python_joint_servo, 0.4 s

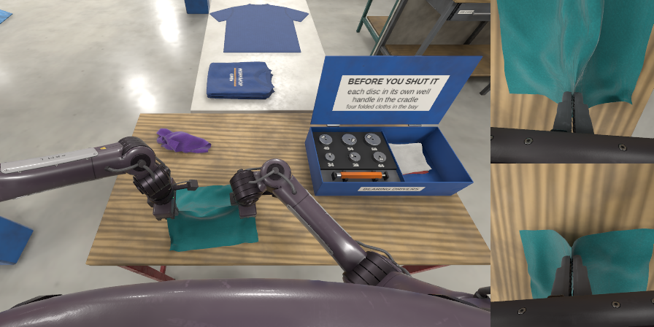R joints 16 7 -39 89 -70 -82 12, 423 0 67, 22 0 -97, -97 -12 -22, 2. L joints 66 52 -99 102 -65 -20 -126, 398 227 67, 0 0 -100, -99 -12 0, 2. Torso joints 911. Base. Head 0 56. Camera 126 2 749, 56 0 -83, 0 -100 0
right.servo_j([0.288, 0.116, -0.679, 1.552, -1.228, -1.431, 0.210])
right.gripper.move(0.002)
left.servo_j([1.155, 0.903, -1.728, 1.782, -1.134, -0.350, -2.202])
left.gripper.move(0.002)
torso.move(0.911)
base.move(0.000, 0.000, 0.000)
head.move(-0.001, 0.979)

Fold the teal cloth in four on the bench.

right.servo_j([0.374, 0.295, -0.827, 1.771, -1.143, -1.328, 0.183])
right.gripper.move(0.004)
left.servo_j([1.210, 0.946, -1.664, 1.937, -1.279, -0.339, -1.925])
left.gripper.move(0.004)
